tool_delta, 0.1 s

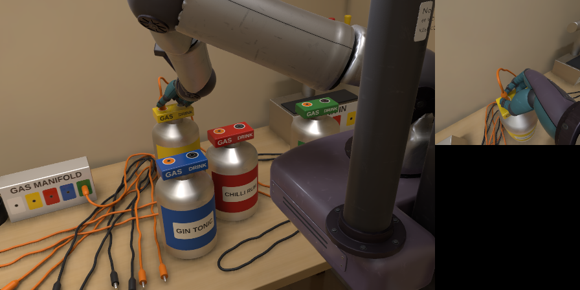R -161 439 997, -67 68 31, 37 -5 93, 3, tips 18 34 124, 17 58 125, 7 46 62, -10 43 56, -22 42 51. Base. Camera 1464, -2 50 87, 100 5 0

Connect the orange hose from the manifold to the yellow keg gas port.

R493498505500498500497t501521491i503479490m500500500r500500500l500500500 B500500500
